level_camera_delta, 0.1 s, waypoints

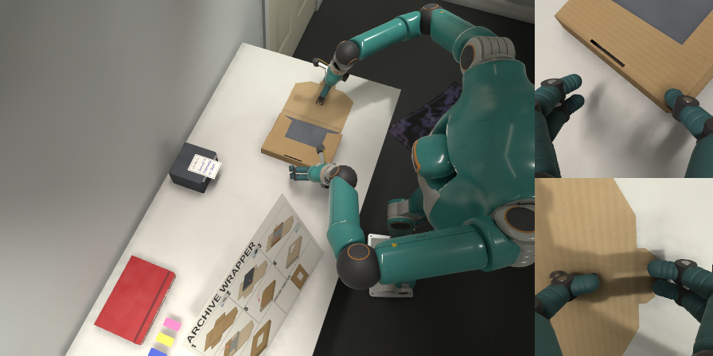R 183 1234 957, -18 97 18, 40 -10 91, 47, tips 0 -32 129, 12 29 130, -12 35 132. L 107 1186 610, -31 78 54, 94 19 27, 85, tips 0 52 145, 12 -50 147, -12 -50 146. Base. Camera 1239, -2 90 44, 100 2 0

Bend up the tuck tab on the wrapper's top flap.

R500502498498500500495t500501500i500499500m500495499 L499507499498499502503t500503500i500501500m500500500 B500500500
